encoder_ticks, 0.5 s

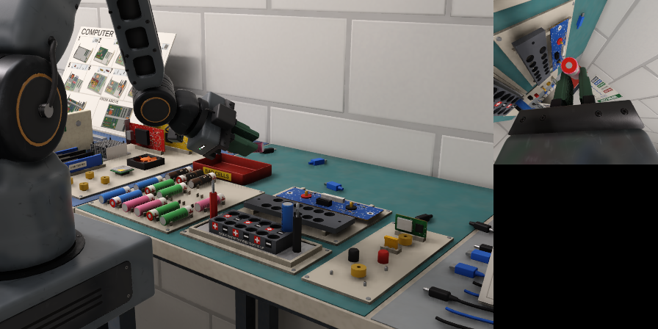R joints -17 34 123 -117 48 28, 552 23 929, 74 -46 -49, 65 34 68, 13. Torso joints 515. Base. Camera -319 -603 1213, 78 56 -29, 58 -81 -1
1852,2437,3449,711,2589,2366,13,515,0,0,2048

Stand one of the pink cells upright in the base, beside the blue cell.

1892,2430,3390,939,2662,2667,0,515,0,0,2048
